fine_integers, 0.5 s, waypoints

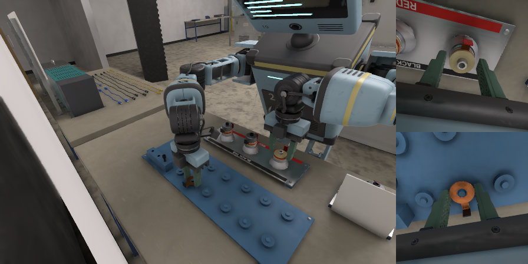R 624 -51 906, 0 -1 -100, 2 100 -1, 37. L 380 101 941, -1 0 -100, 1 100 0, 48. Base. Camera 882 293 1347, -55 -64 -54, -72 69 -7
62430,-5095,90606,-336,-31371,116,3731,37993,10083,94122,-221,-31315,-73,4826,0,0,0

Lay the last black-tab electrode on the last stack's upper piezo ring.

56137,-782,94853,-326,-31379,104,3241,41594,14781,103239,-224,-31337,-50,4826,-6,-17,1
